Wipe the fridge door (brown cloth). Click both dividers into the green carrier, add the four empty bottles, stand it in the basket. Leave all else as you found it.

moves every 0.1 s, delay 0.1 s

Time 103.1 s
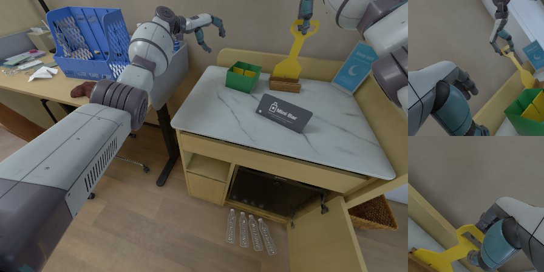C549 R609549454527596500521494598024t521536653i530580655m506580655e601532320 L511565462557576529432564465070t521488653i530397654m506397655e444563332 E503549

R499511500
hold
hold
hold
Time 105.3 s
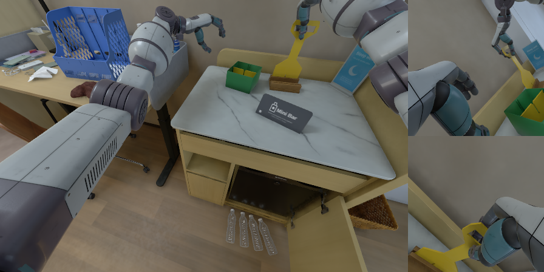C549 R609553454526596501521494598001t522544653i530566655m506566655e602535319 L511565462557577529432564465070t521488653i530397654m506397655e444563332 E503549

Rt503529488i499483492m501490495
Ri499483492
R500499500i500482492m500490495
hold
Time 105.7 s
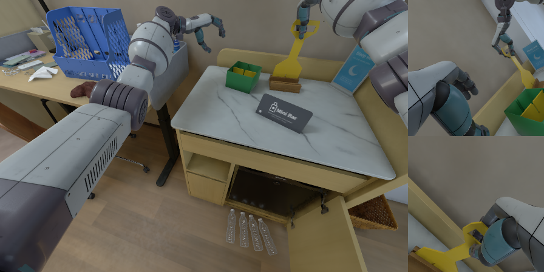C549 R609553454527596501521494598000t522547652i529565654m506566654e602535319 L511565462557577529432564465070t521488653i530397654m506397655e444563332 E503549

hold
hold
R500488500
R499475500
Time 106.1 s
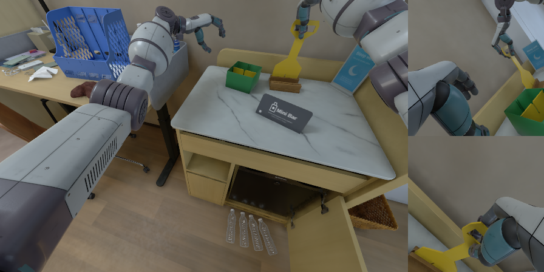C549 R609553454527596500521494598000t523547653i533564654m505565654e602535319 L511565462557577529432564465070t521488653i530397654m506397655e444563332 E503549

R497464500500497500500
R492464499500493500500e494478502
R484464499500485500500e498482499
R476467500500477500500e500486497
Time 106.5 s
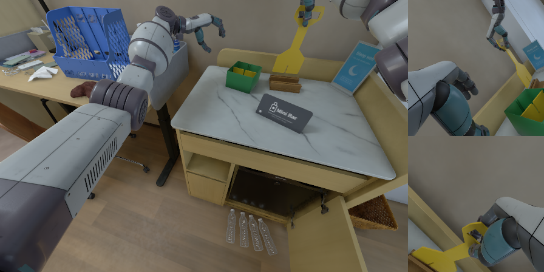C549 R607539454526596502515494599000t523547653i533564654m505565654e599528320 L511565462557576529432564465070t521488653i530397654m506397655e444563332 E503549

R471471499501473500500
R468475498501472500500
R464479496500471500500
R458484496500471501500
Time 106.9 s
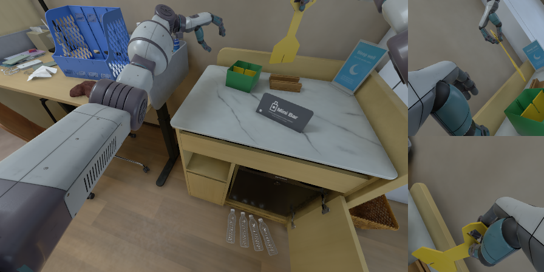C549 R595527453524596512477493597000t523547653i533564654m505565654e599523319 L511564461557577529432564465070t521488653i530397654m506397655e444563332 E503549

R452489495500472501500
R447493495500473501500
R445495495499474500500
R445497493499474500500
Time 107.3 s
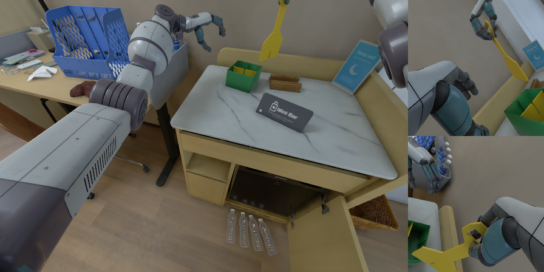C549 R575522452518596521442493581000t523547653i533564654m505565654e595522321 L511564461557577529432564465070t521488653i530397654m506397655e444563332 E503549

R444498491500474501500e479497508
R448501489500475501500e481499507
R463508491499481501500e487502504
R478517494499488501500
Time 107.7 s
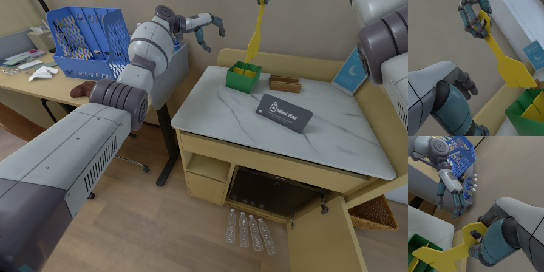C549 R553523448510596526418493556000t523547653i533564654m505565654e587522324 L511564462557576530432565465070t521488653i530397654m506397655e444563332 E503549

R493516498499495501500
hold
hold
R499499499
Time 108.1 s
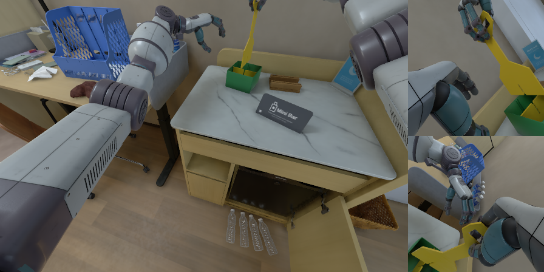C549 R550527447508596526414493550000t523546653i533564654m505565654e586525324 L511565462557577529432564465070t521488653i530397654m506397655e444563332 E503549

Ri496482492m502489495
hold
hold
R501501501
